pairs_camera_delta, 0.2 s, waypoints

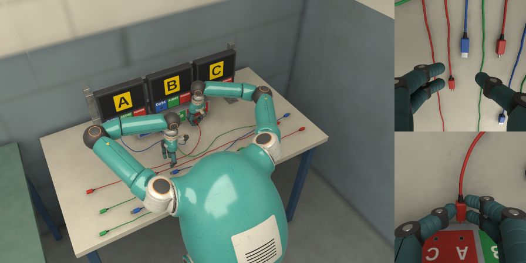R -4 -52 1793, -4 64 77, -87 36 -35, 9, tips 0 -12 145, 12 13 146, -12 13 146. L -123 128 1546, -9 73 68, 39 66 -65, 39, tips 0 28 146, 12 -28 147, -12 -28 146. Base. Camera 2087, -2 -71 -70

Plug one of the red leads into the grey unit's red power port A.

R: position x=+0 y=+0 z=+0 grip=-9 thumb thumb_x=+0 thumb_y=+12 thumb_z=-5 index index_x=+0 index_y=-12 index_z=-4 middle middle_x=+0 middle_y=-11 middle_z=-4 | L: position x=+0 y=+5 z=-5 rotation rx=+0.0 ry=-1.5 rz=-1.5 grip=+1 thumb thumb_x=+0 thumb_y=+0 thumb_z=+0 index index_x=+0 index_y=+0 index_z=+0 middle middle_x=+0 middle_y=+0 middle_z=+0 | base forward=+0 left=+0 turn_left=+0.0
